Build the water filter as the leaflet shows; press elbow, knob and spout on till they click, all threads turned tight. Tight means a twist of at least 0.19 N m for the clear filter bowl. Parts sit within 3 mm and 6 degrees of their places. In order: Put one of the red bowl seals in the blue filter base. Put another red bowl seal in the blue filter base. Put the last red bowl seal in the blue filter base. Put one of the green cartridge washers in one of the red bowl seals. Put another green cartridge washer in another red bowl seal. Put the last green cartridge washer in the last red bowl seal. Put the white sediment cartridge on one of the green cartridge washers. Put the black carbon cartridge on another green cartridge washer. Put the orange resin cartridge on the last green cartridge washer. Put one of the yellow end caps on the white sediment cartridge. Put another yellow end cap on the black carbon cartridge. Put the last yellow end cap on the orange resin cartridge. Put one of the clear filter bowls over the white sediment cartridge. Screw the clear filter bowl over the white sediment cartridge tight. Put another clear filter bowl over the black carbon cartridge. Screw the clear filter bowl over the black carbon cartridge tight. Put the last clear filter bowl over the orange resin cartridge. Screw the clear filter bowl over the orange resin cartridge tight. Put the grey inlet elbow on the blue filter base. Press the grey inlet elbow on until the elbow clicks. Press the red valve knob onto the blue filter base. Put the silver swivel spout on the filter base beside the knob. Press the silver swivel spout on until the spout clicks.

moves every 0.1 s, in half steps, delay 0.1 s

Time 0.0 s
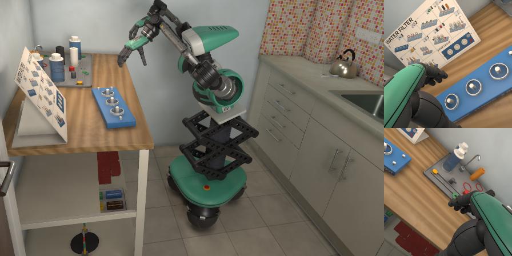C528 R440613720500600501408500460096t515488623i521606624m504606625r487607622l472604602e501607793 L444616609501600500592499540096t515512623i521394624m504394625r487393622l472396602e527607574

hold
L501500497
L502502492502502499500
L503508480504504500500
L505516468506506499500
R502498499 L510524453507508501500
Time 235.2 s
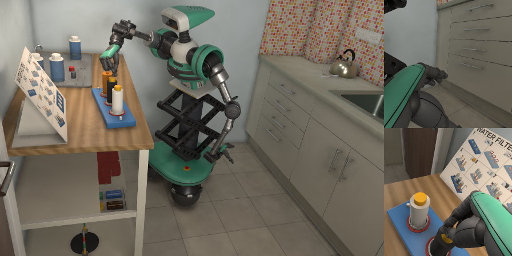C528 R423628603528593478441499419000t508548622i518544623m506543571r490540563l478539557e418601717 L600775691579555527497549413096t515512623i521394624m504394625r487393622l472396602e581685666

Rl500501498
Rm500500498
Rt504497501r500500499
R501504502i501504502
R501508502m500500499r500500499
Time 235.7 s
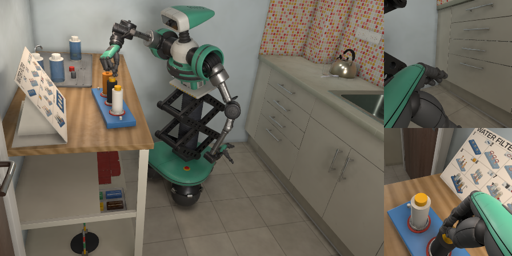C528 R423628603528593478441499419000t509549621i519543622m506544569r490541562l479540555e418601717 L600775691579555527497549413096t515512623i521394624m504394625r487393622l472396602e581685666

R501512502
R501512502t503497501i501504502
R501512502
R500514500t502498501i501501501e499496503
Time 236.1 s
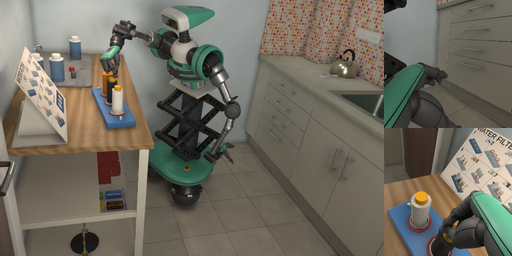C528 R424630603528593477441498419000t509550620i520544623m506544568r490541561l479540555e417601717 L600775691579555527497548413096t515512623i521394624m504394625r487393622l472396602e581685666

R499516498t502498501i501500500e499500503
R499518498t502500500i502498499m500500499r500500499l500500499e498502501
Rt502501500i502498499m500500498
Rt501503498i502495498m500500497r500501498l500501498
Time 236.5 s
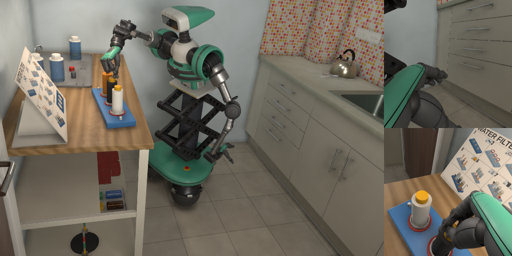C528 R424630604528593477441498419000t511551619i522543623m506544568r490541561l479540555e417601718 L601775691579555527497548413096t515512623i521394624m504394625r487393622l472396602e581685666

Rm500500497r500501497l500501498
Ri500497499m500500497l500501498
Rm500501497r499501498l500501498
R496510497t500500501r499501498
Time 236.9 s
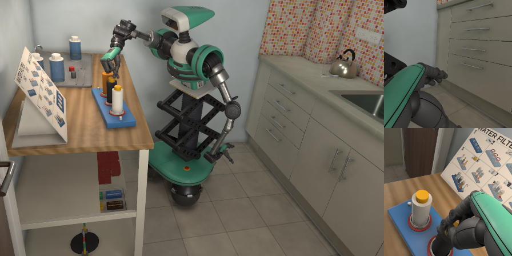C528 R424631604528593477441498419000t512554617i524542623m506544565r490542558l478541553e417601718 L601775691579555527497548413096t515512623i521394624m504394625r487393622l472396602e581685666

R495492498
R494474497503500498500
R496472497t500501500i500498499
Rt500494503i499506502m500500499r500501499l500500499
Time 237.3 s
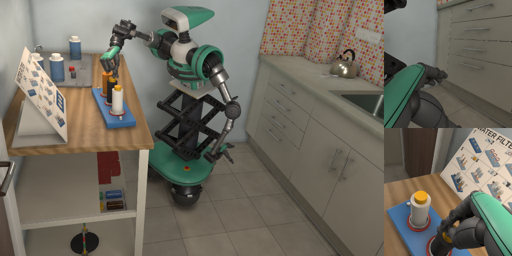C528 R423629603528593478441499419000t511552619i523542623m506545563r490543556l478542551e418601717 L600775691579555527497549413096t515512623i521394624m504394625r487393622l472396602e581685666

R501496502t500492503i499508503m500499502r500500502l501499501
Rt500494502i498506502m500499504r500499504l501498503
Rt501501499i500497499m500499505
Rt502508497i501490496m500500501r500499501l500500501
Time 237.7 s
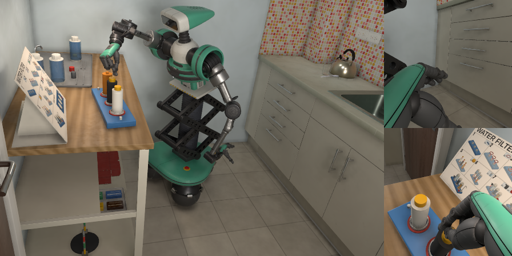C528 R423627603529593478441499419000t510546621i522548625m506544565r490542558l478541552e419600717 L600775691579555527497548413096t515512623i521394624m504394625r487393622l472396602e581685666

R498498501t502505499i501494498m500501498r500500498l500500499
R489490509501500502500t501495502i498504501m500500499r500500499l501500500
R473482522501502502500t501478504i498518504m500499505r500500502l501499504
R448484543502504503500t501469503i496531504m500498508r500498507l500499504
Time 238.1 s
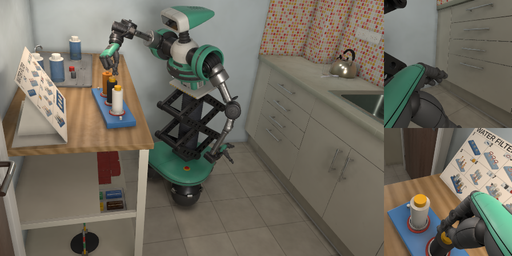C528 R423626604528593479441499419000t510549620i524543623m506545565r490542558l478540553e419600717 L600775691579555527497549413096t515512623i521394624m504394625r487393622l472396602e581685666

R427492562506506506500t501473502i498527503m500499507e462490554
R412498572507506508500t501485500i497520499m500500504r500499505l500500502e457492563
R411498573507506508500i498509498m500501502r500500502e462492563
R411502573507506505500t502499500i497504499l501500502
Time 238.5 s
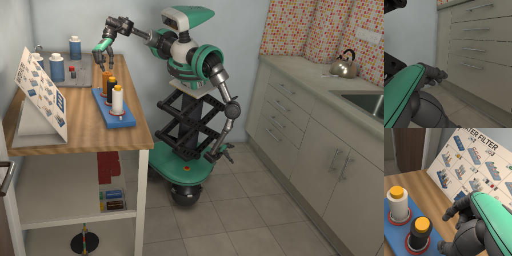C528 R410624615524595480438499422023t511519624i520572627m506543573r490540565l478539557e412598726 L600775691579555527497548413096t515512623i521394624m504394625r487393622l472396602e581685666

R412498572507506505500
R412498572507506505500i498500500
R412498572507506508500t501500501
R411498573507506508500e481498552
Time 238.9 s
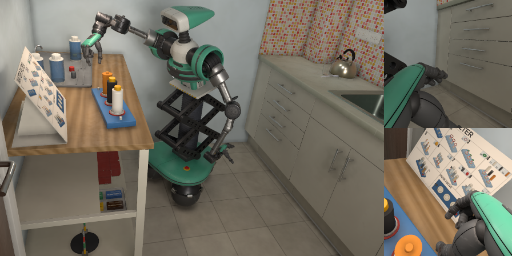C528 R392624630520597483435500424027t513518624i517576626m506544574r490540566l479539559e405599738 L600775691579555527497549413096t515512623i521394624m504394625r487393622l472396602e581685666

R414498571507506508500i499500499
R429498558506506506500t501500500
R448502543505504504500i499500500
R473500522
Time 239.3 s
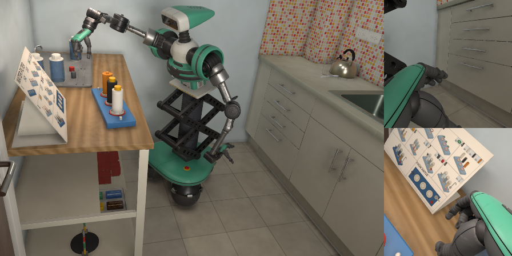C528 R375624644515598486432500427027t514518624i516576625m506544574r490540566l479539559e402599748 L600775691579555527497548413096t515512623i521394624m504394625r487393622l472396602e581685666

hold
R500498500
hold
R500500500
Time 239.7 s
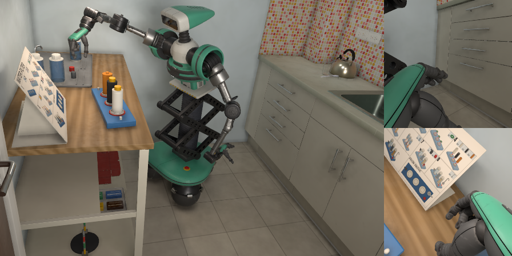C528 R372624647514598487431500427027t514518624i515576626m506544574r490540566l479539559e401600750 L600775691579555527497549413096t515512623i521394624m504394625r487393622l472396602e581685666

B500499496
B499497485
B497495469
B495492452
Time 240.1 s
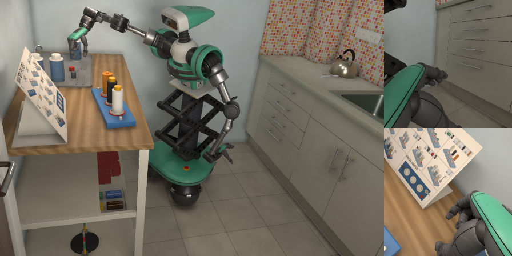C528 R369624651513598487429500429027t514518624i515576626m506544574r490540566l479539559e401600752 L599775689580555525494549413096t515512623i521394624m504394625r487393622l472396602e579685665

B494490439
B493488430
B493487425
B492487424
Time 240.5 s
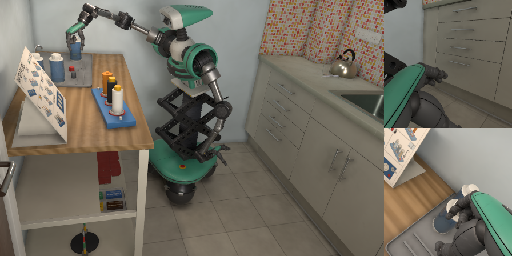C528 R357624678511598485420500440027t514518624i515576626m506544574r490540566l479539559e404600775 L590775683583555513482549414096t515512623i521394624m504394625r487393622l472396602e567685661

B493488428
B494489437
B495491449
B496494464
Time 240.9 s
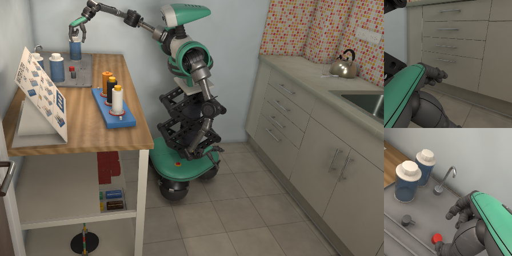C528 R347624722508598483409500459027t514518624i515576626m506544574r490540566l479539559e412600803 L576775675584555495464548420096t515512623i521394624m504394625r487393622l472396602e550685660

B498497481
hold
hold
hold
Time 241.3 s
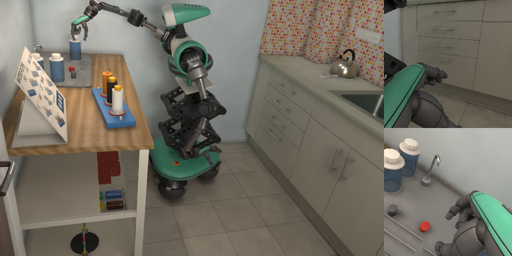C528 R347624732507598483407500464027t514518624i515576626m506544574r490540566l479539559e417600812 L572775674583555491460548422096t515512623i521394624m504394625r487393622l472396602e544685660

hold
hold
hold
hold
R491500521
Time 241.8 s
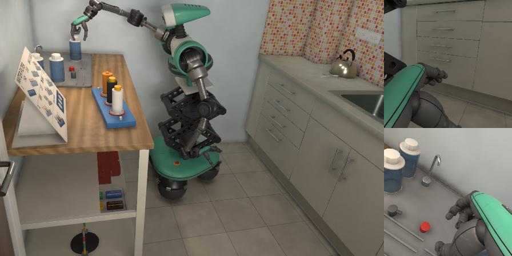C528 R347624731507598483407500464027t514518624i515576626m506544574r490540566l479539559e417600812 L572775674583555491460548422096t515512623i521394624m504394625r487393622l472396602e544685660

R481498548503502501500
R466498581505504502500
R458498600505504502500
R453500612505506502500e507506537
